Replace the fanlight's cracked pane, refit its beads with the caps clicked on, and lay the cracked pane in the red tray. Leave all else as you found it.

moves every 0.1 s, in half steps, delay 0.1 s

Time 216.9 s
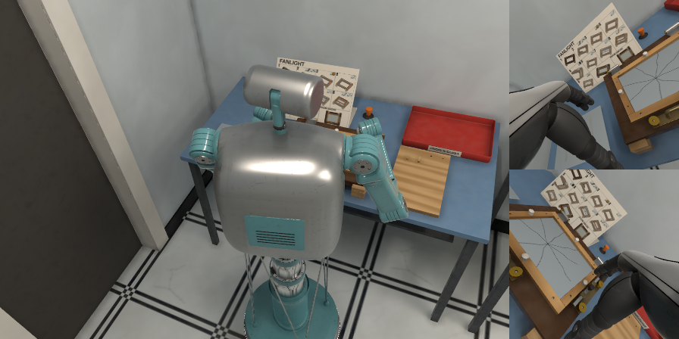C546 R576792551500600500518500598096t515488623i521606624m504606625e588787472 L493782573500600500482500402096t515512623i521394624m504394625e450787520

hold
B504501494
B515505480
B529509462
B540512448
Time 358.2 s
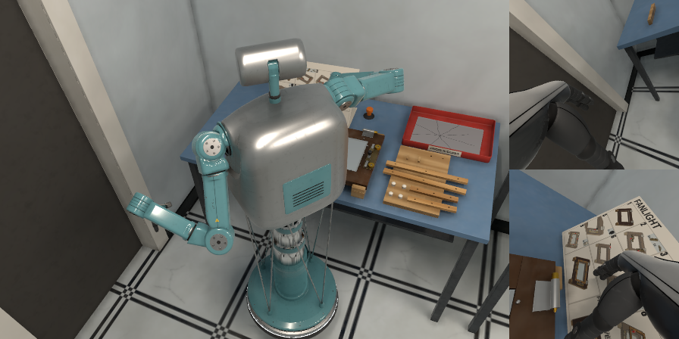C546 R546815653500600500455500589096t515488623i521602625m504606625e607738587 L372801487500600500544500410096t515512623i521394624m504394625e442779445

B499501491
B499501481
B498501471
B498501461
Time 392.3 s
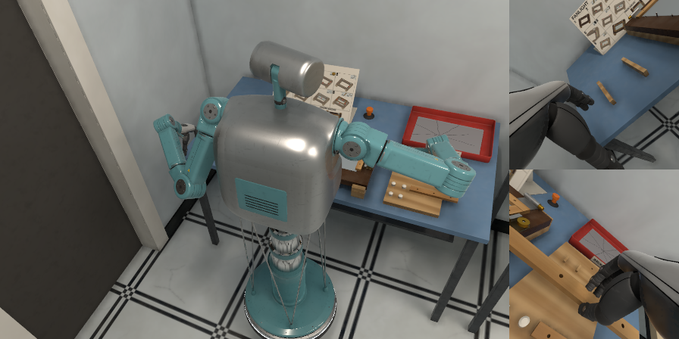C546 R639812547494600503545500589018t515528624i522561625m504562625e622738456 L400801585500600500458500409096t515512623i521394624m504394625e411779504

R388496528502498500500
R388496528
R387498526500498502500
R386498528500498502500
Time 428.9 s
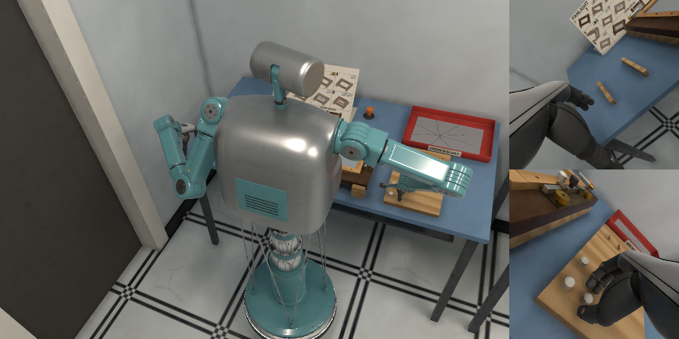C546 R618840528500600500542500591029t515524625i524569625m507569625e622740458 L400801585500600500458500409096t515512623i521394624m504394625e411779504

Rt500503500i500498500m500497500
Rt500505500i500496500m500495500
Rt500505500
Rt500505500i500496500m500495500
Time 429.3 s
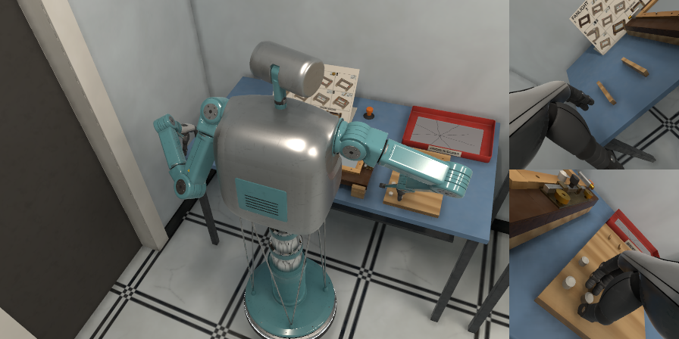C546 R618840528500600500542500591023t515528625i524567625m507565625e622740458 L400801586500600500458500409096t515512623i521394624m504394625e411779504

Rt500505500i500496500m500495500
Rt500504500i500496500m500495500
Rt500505500i500496500m500495500
Rt499500500i500496500m500499500
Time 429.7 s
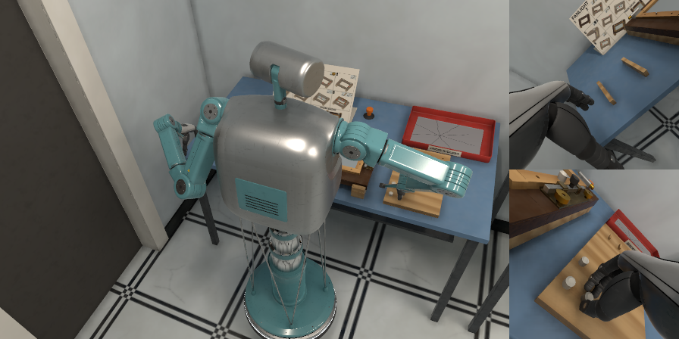C546 R617840529500600500542500591013t516532625i524562625m507560625e622740458 L400801585500600500458500409096t515512623i521394624m504394625e411779504

Ri500496501
Ri500496500
Ri499494500
Ri499493500
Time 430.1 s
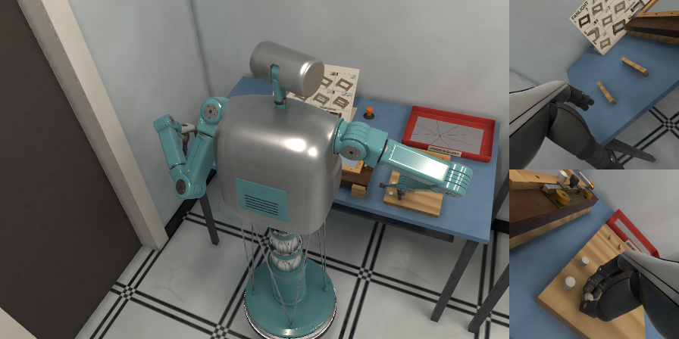C546 R618840528500600500542500591012t515532625i524558626m507560626e622740458 L400801585500600500458500409096t515512623i521394624m504394625e411779504

Rt501506498i499498499m500498499
Rt501511497i499498498m500496498
Rt502512497i499498498
Rt501509498
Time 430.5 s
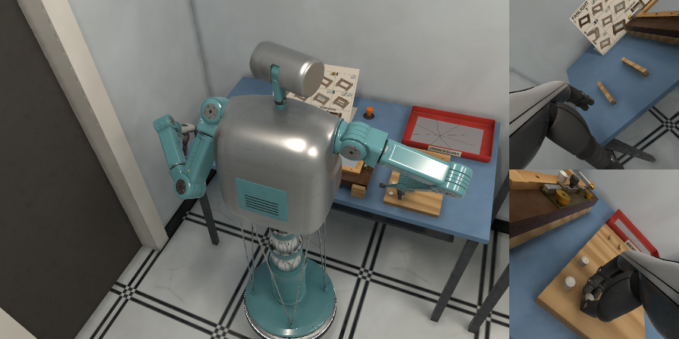C546 R618840528500600500542500591009t515533624i524557626m507559625e622740458 L400801585500600500458500409096t515512623i521394624m504394625e411779504

R500492500t501507498
R500478500i499495498
R500456500500494500500
R500438502500484500500
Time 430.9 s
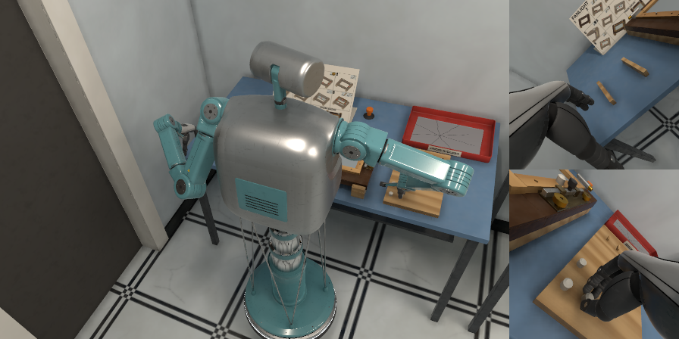C546 R617837528500600500541500591009t515533624i524557626m507560625e622738457 L400801585500600500458500409096t515512623i521394624m504394625e411779504

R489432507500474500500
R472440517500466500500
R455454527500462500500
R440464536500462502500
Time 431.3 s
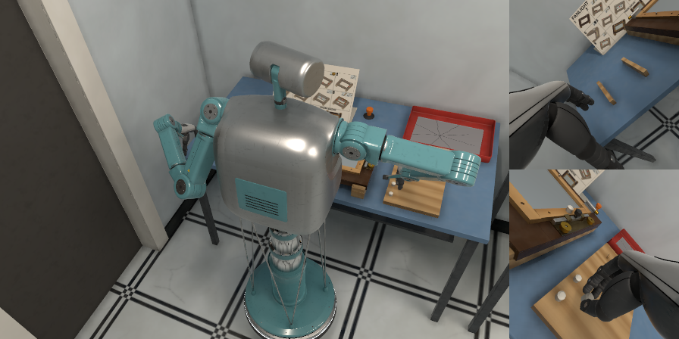C546 R614824531501600500523500597009t515533624i524556625m507559625e624727456 L400801585500600500458500409096t515512623i521394624m504394625e411779504

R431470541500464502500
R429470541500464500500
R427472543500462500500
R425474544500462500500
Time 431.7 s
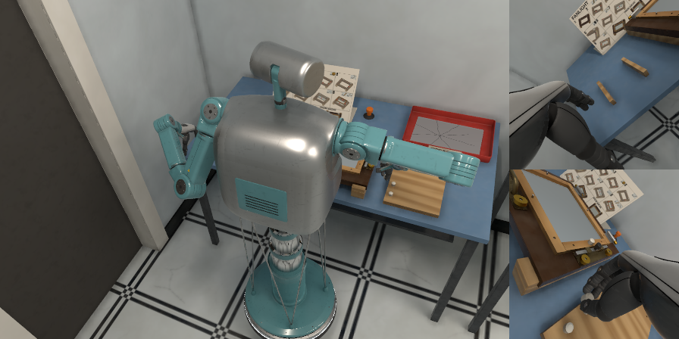C546 R600818539500600500496500600007t515535624i524555625m507559625e625729458 L400801585500600500458500409096t515512623i521394624m504394625e411779504

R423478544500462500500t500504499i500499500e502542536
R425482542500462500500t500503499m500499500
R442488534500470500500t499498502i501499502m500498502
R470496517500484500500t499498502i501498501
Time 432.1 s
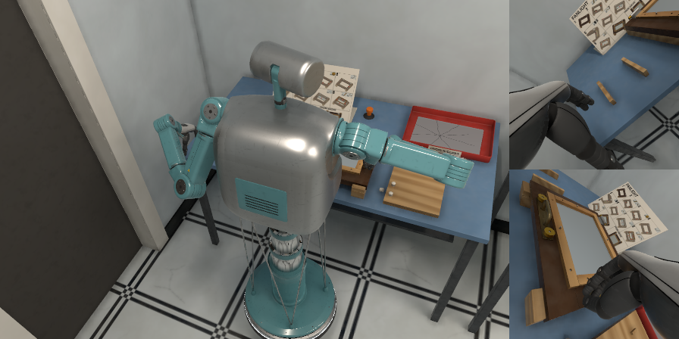C546 R584813548500600500470500595000t516541622i523553625m507556624e625738465 L400801586500600500458500409096t515512623i521394624m504394625e411779504

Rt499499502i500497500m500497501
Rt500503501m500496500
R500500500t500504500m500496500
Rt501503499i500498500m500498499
